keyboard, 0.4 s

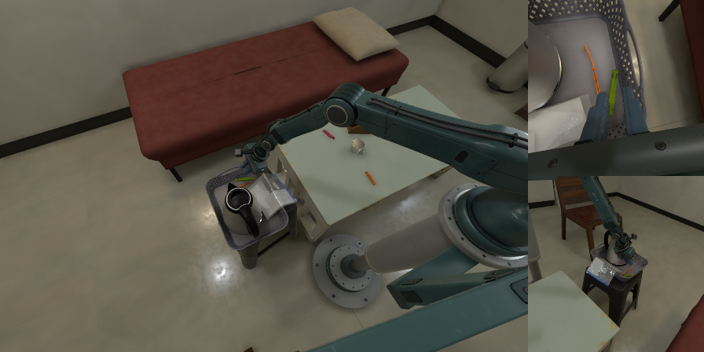R -79 785 465, -46 89 2, -42 -24 87, 18. Camera 947, 0 88 48, 100 0 0

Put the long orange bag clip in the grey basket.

> d2 r5 w3
